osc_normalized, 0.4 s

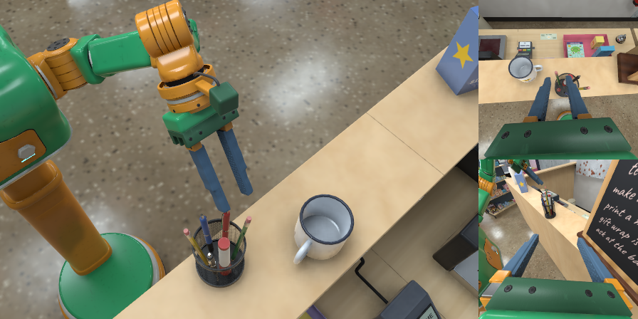R 323 -208 206, 48 77 -42, 79 -59 -18, 80. L 481 209 204, 61 -8 -79, 1 -99 11, 30. Camera 679 31 753, -37 35 -86, 66 75 2

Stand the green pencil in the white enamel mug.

[0.001, -0.002, 0.000, 0.000, 0.000, 0.000, -1.00, 0.037, 0.002, 0.001, 0.001, 0.024, 0.071, 0.24]
